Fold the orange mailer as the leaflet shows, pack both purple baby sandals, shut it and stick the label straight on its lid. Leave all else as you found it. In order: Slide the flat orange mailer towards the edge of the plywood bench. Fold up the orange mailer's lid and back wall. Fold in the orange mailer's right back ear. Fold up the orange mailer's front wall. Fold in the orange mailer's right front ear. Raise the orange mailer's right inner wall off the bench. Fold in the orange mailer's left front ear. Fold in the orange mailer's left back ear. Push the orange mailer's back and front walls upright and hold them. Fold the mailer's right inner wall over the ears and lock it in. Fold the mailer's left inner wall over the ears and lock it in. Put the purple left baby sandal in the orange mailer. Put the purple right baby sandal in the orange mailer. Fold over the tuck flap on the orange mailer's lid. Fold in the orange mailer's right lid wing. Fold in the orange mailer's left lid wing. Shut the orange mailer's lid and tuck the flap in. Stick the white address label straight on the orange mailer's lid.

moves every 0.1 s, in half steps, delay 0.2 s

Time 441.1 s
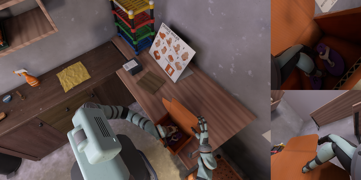C557 R556718329474515595528406522081t512489603i518587605m503589605e532738219 L528776331500600500414500448059t513496605i518425605m503426605e450748364

R482512489543500444500i501502499 Li500500501m502496503
R478528488543500444500t494502500i502502499 Li499501501
R478544490544500446500 Lt500500501
R485558494533500458500t488500500i503500500 Lt500500501i499502500
R492566499518500477500t486497499 Lm502497502
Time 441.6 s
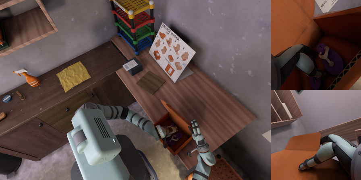C557 R551719326475493597488401490081t523490603i516590604m503589605e528743227 L528776331501600501414501448059t512495604i518424606m503425605e450748364

R496554503t486495498i503498501
R499528504501502496500t486494497i503498501
Rt489494497i503498501
Rt493495497
Rt497496498i501498501 Lt499501500
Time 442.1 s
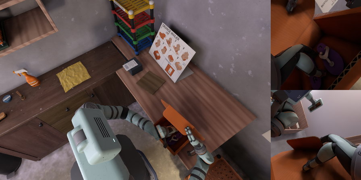C557 R548732324473483595469408474081t509491603i518590604m503589605e527745235 L528776331501600501414501448057t513496604i517426606m503425605e450748364

Rt499497499
R502498502t503501501i499498501m500498500
R505480503t505505502i498499500m500495500
R509460503t506506502
R517464483t504505502m500495500
